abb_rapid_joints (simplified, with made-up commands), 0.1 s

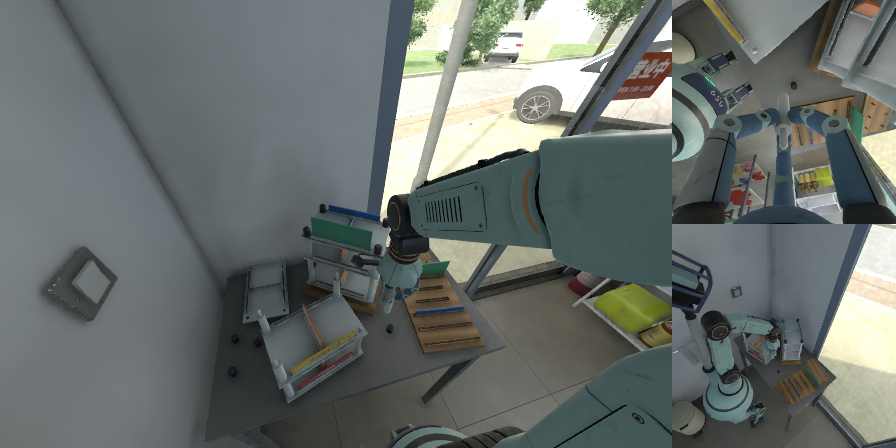R joints 8 -8 131 1 49 47, 299 -41 260, 0 -1 -100, 58 -82 1, 13, tips 0 -15 145, 12 6 146, -13 7 146. Torso joints 286. Base. Camera 52 184 747, 72 -24 -65, -31 -95 0
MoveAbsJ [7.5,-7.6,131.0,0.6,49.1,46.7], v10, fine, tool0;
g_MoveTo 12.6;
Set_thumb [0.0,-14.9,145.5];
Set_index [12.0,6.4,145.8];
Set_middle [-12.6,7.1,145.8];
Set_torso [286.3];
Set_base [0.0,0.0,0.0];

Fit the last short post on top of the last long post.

MoveAbsJ [-1.7,-9.4,132.2,-0.2,50.0,56.5], v400, fine, tool0;
g_MoveTo 0.1;
Set_thumb [0.0,-5.7,141.2];
Set_index [0.6,0.0,139.4];
Set_middle [-0.6,0.1,139.5];
